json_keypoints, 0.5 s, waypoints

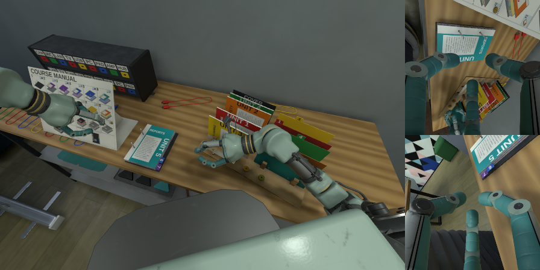R 399 -81 155, 29 85 -44, 0 -46 -89, 20, tips 0 -18 147, 15 9 147, -16 9 146. L 546 254 235, 30 -34 -89, 94 25 23, 40, tips 0 28 147, 24 -14 146, -24 -14 146. Base. Head -13 52. Camera 98 -17 653, 60 -14 -79, -23 -97 0
{"right": {"points": [364.0, -183.7, 207.7, 398.5, -72.3, 173.2, 398.7, -90.7, 137.4], "thumb": [0.0, -18.3, 146.7], "index": [15.1, 9.4, 147.0], "middle": [-15.9, 8.9, 146.3]}, "left": {"points": [509.2, 294.6, 341.6, 574.0, 261.9, 241.5, 517.5, 246.7, 227.9], "thumb": [0.0, 28.1, 146.7], "index": [24.2, -14.0, 146.4], "middle": [-24.2, -14.0, 146.4]}, "base": [0.0, 0.0, 0.000], "head": [-0.228, 0.909]}

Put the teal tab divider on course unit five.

{"right": {"points": [306.9, -303.4, 295.9, 302.5, -213.4, 214.2, 314.3, -243.5, 190.3], "thumb": [0.0, -18.1, 146.7], "index": [15.1, 9.3, 147.0], "middle": [-16.3, 9.3, 146.4]}, "left": {"points": [509.2, 293.8, 341.7, 574.2, 261.3, 241.5, 517.3, 246.0, 227.8], "index": [24.3, -14.3, 147.0], "middle": [-24.3, -14.3, 147.0]}}
